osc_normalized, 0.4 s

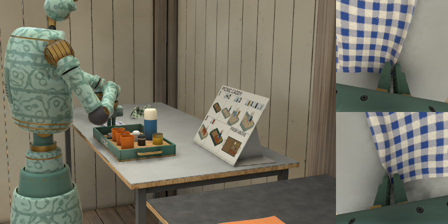R 337 -28 15, 1 11 -99, 100 2 1, 9. L 332 213 15, 0 -14 -99, -100 -1 1, 7. Base. Camera -256 -2318 556, 36 91 -19, 93 -37 0

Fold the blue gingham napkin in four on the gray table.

[-0.003, 0.000, 0.016, 0.000, 0.000, 0.000, 0.86, 0.006, 0.000, 0.019, 0.000, 0.000, 0.000, 0.85, 0.000, 0.000, 0.000]
